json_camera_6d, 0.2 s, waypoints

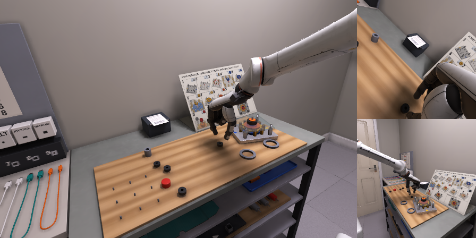R 174 57 765, 9 90 42, -64 -27 72, 19, tips 22 38 177, 21 95 178, 9 62 105, -14 56 94, -30 55 85. Base. Camera 1257, -8 -91 -42
{"arm": {"position": [0.174, 0.057, 0.765], "rotation": [-0.760, 0.334, -0.558, -0.644, -0.271, 0.715], "gripper": 0.019, "thumb": [0.022, 0.038, 0.177], "index": [0.021, 0.095, 0.178], "middle": [0.009, 0.062, 0.105], "ring": [-0.014, 0.056, 0.094], "little": [-0.030, 0.055, 0.085]}, "base": [0.000, 0.000, 0.000]}

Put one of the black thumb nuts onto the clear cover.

{"arm": {"position": [0.171, 0.077, 0.772], "rotation": [-0.756, 0.329, -0.565, -0.649, -0.272, 0.710], "gripper": 0.020, "thumb": [0.022, 0.038, 0.177], "index": [0.021, 0.095, 0.178], "middle": [0.009, 0.062, 0.105], "ring": [-0.014, 0.058, 0.094], "little": [-0.030, 0.056, 0.085]}, "base": [0.000, 0.000, 0.000]}
